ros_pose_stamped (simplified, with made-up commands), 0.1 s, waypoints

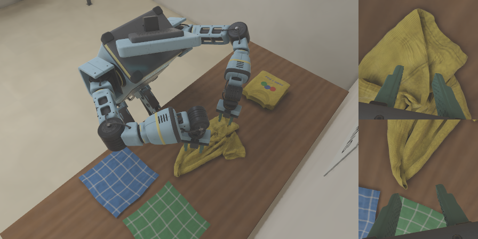R 571 -188 971, -1 1 -100, 83 56 0, 51. L 539 118 844, -1 0 -100, 94 35 -1, 43. Base. Camera 879 -669 1903, -39 47 -79, 74 67 4
right_pose: {position: {x: 0.5715, y: -0.1881, z: 0.9715}, orientation: {x: -0.470, y: -0.883, z: -0.003, w: 0.005}}
right_gripper: {position: 0.0507}
left_pose: {position: {x: 0.5386, y: 0.1179, z: 0.8442}, orientation: {x: -0.570, y: -0.822, z: 0.003, w: 0.003}}
left_gripper: {position: 0.0428}
base: {forward: 0.0000, left: 0.0000, turn_left: 0.000}

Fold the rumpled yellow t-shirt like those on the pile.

right_pose: {position: {x: 0.5711, y: -0.1876, z: 0.9712}, orientation: {x: -0.469, y: -0.883, z: -0.003, w: 0.004}}
left_pose: {position: {x: 0.5380, y: 0.1172, z: 0.8444}, orientation: {x: -0.570, y: -0.822, z: 0.003, w: 0.002}}
